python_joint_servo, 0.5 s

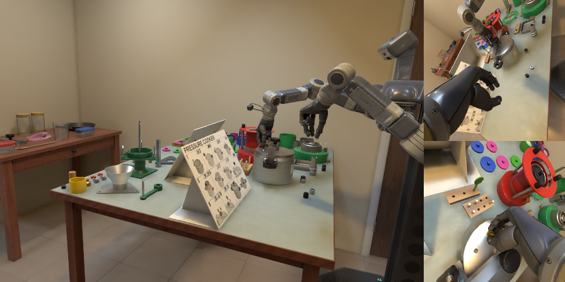R joints -7 104 -117 45 103 -88 110, 594 9 176, -16 30 -94, 44 -83 -34, 12, tips 16 31 124, 24 57 126, 7 59 126, -10 43 56, -22 42 51. L joints 90 85 -53 101 116 -97 -33, 359 351 312, 0 0 -100, -62 79 0, 21, tips 15 -29 124, 24 -65 125, 6 -65 126, -10 -40 66, -22 -39 60. Torso joints 559. Base. Camera 368 1457 493, 32 -92 -21, -94 -34 4
right.servo_j([-0.119, 1.819, -2.045, 0.780, 1.805, -1.530, 1.914])
right.gripper.move(0.012)
right.move_thumb(0.016, 0.031, 0.124)
right.move_index(0.024, 0.057, 0.126)
right.move_middle(0.007, 0.059, 0.126)
right.move_ring(-0.010, 0.043, 0.056)
right.move_little(-0.022, 0.042, 0.051)
left.servo_j([1.576, 1.484, -0.932, 1.763, 2.019, -1.689, -0.578])
left.gripper.move(0.021)
left.move_thumb(0.015, -0.029, 0.124)
left.move_index(0.024, -0.065, 0.125)
left.move_middle(0.006, -0.065, 0.126)
left.move_ring(-0.010, -0.040, 0.066)
left.move_little(-0.022, -0.039, 0.060)
torso.move(0.559)
base.move(0.000, 0.000, 0.000)

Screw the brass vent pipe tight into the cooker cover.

right.servo_j([0.021, 1.802, -1.920, 0.918, 1.736, -1.254, 0.904])
right.gripper.move(0.025)
right.move_thumb(0.015, 0.028, 0.124)
right.move_index(0.023, 0.069, 0.125)
right.move_middle(0.007, 0.066, 0.125)
right.move_ring(-0.010, 0.041, 0.062)
right.move_little(-0.022, 0.041, 0.057)
left.servo_j([1.574, 1.486, -0.932, 1.761, 2.019, -1.689, -0.577])
left.move_ring(-0.010, -0.040, 0.065)
left.move_little(-0.021, -0.039, 0.059)
